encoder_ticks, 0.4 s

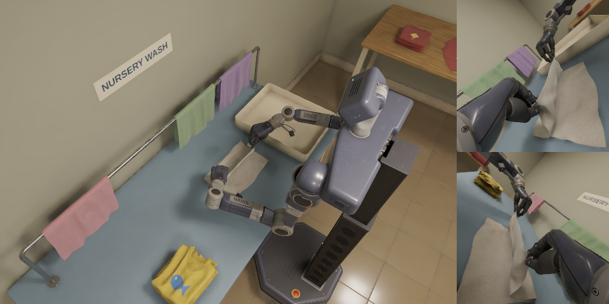R joints 76 38 -96 90 99 -47 -79, 473 -109 911, 29 41 -87, 32 81 49, 0, tips 16 39 125, 25 49 125, 4 46 125, -10 43 56, -22 42 51. L joints 9 11 12 87 63 -87 -87, 482 138 911, 30 -40 -87, -33 81 -48, 0, tips 15 -39 125, 25 -50 126, 3 -44 124, -10 -43 56, -22 -42 51. Torso joints 654. Base. Camera -19 852 2218, 34 -51 -79, -81 -58 3
2911,2485,960,3069,3178,1517,1151,0,16,39,125,25,49,125,4,46,125,-10,43,56,-22,42,51,2150,2176,2185,3038,2767,1064,1060,0,15,-39,125,25,-50,126,3,-44,124,-10,-43,56,-22,-42,51,654,0,0,2048

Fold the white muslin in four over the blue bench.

3041,2451,839,3083,3171,1493,1079,0,17,59,118,20,39,121,5,39,121,-10,42,56,-21,42,51,2165,2103,2194,3044,2777,1042,991,0,17,-59,118,21,-39,121,5,-39,121,-10,-44,56,-21,-41,52,655,0,0,2048
